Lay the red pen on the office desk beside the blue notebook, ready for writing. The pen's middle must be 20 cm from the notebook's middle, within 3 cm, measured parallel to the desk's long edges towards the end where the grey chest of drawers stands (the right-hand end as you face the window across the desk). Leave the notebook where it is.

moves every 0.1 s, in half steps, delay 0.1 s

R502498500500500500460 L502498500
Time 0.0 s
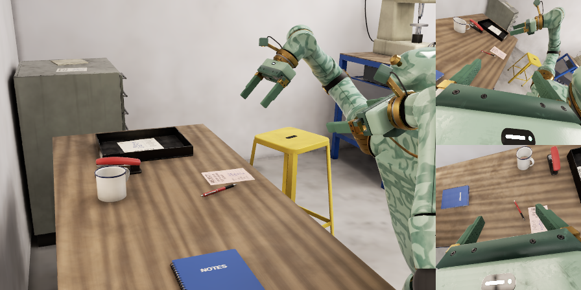C519 R522570563437572471460501591110e596569626 L566559481456528585581472551110e582601391

R496506501500500500460
R487518501500498500460
R477540501500494500478 L500500500
R467562503500490502500
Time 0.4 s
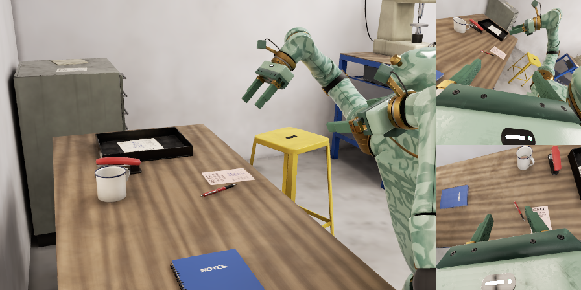C519 R519574563438572470458501591056e595571626 L566559481456528585581472551110e582601391

R462580504500488502500
R464590504500488502500
R469596503500488502500
R470596504500488502500
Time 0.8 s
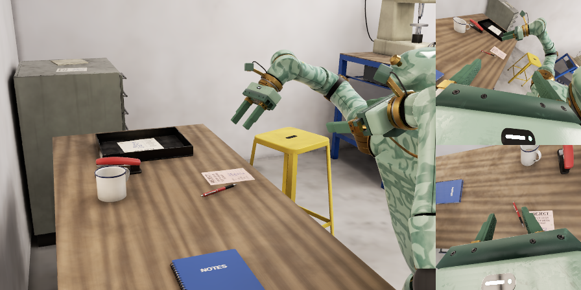C519 R511592563440571465450501587056e597575627 L566559481456528585581472551110e582601391

R472598504500488500500
R472598504500488500500
R475598503500488502500
R477598501500490502500
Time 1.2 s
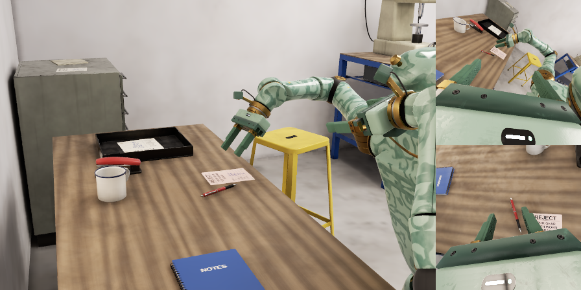C519 R505613564443571459442501582056e596576627 L566559481456528585581472551110e582601391

R480590500500490502500
R482578496500490502500
R488556497
R495536497502498500500
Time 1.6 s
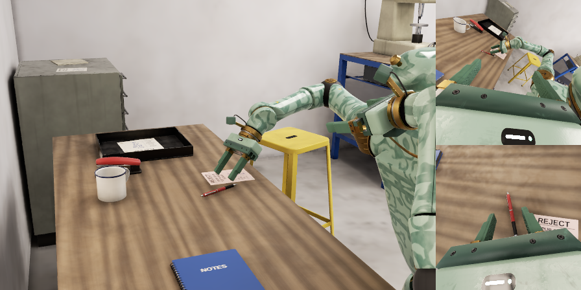C519 R500630563445571455437500578056e591579627 L566559481456528585581472551110e582601391

R498518498
hold
hold
hold
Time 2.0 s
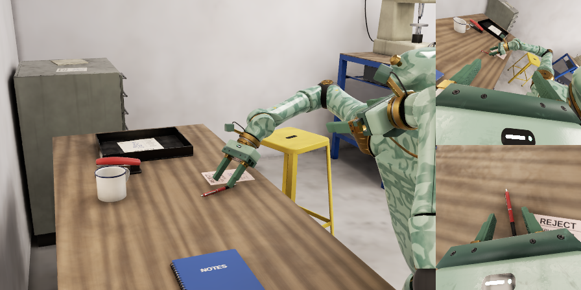C519 R500632563445571456437500578056e590579627 L566559481456528585581471551110e582601391

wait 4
R500498500
R496500499
R494504499
R493506496
R493506496498498500479
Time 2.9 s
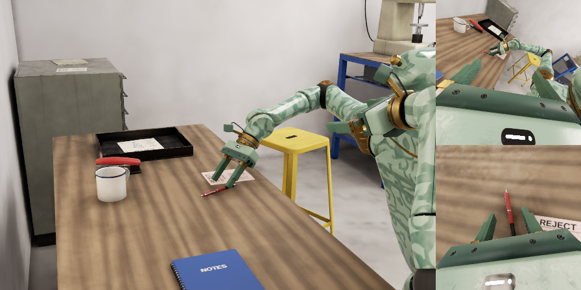C519 R499633562445571456437500577056e588580626 L566559481456528585581472551110e582601391

R493506496
R495508497
R497508497
R498508500
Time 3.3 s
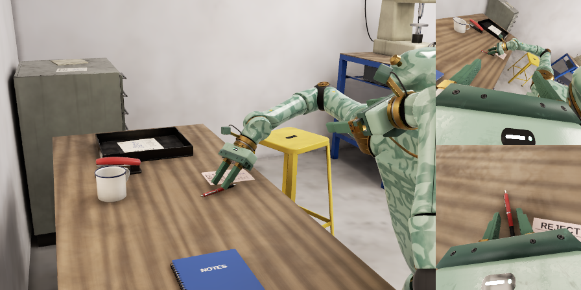C519 R498634561446571455436501577035e586581626 L566559481456528585581472551110e582601391

R498510500
R500510500
R500510500
R502510500
